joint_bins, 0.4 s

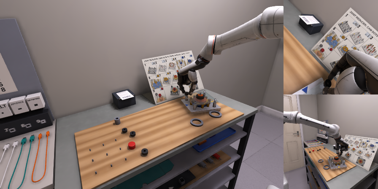R joints 34 19 89 12 53 -62, 645 -290 888, -4 -1 -100, 100 1 -4, 11, tips 21 43 177, 22 89 178, 10 63 98, -14 59 88, -31 58 79. Torso joints 332. Base. Camera 187 414 1257, 71 -56 -42, -65 -76 -8

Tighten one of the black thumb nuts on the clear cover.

128 128 128 128 128 128 13 112 135 128 143 122 128 128 128 128 128 128 128 128 128 128 128 128 128 128
